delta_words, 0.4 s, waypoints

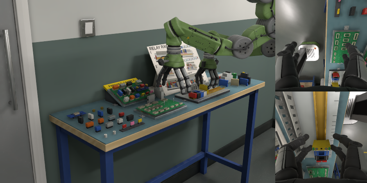R 375 477 1680, -6 100 -5, 69 0 -73, 64, tips 18 -40 147, 18 40 147, -18 33 147, -18 -32 147. L 150 382 1311, 0 100 0, -65 0 76, 126, tips 18 74 147, 18 -74 147, -18 -74 147, -18 74 147. Base. Camera 545, 0 29 96, 100 1 0

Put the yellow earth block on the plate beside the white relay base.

R left 3 down 6 near 2 close 1t500500500i500500500m500486497r500512497 B500500500
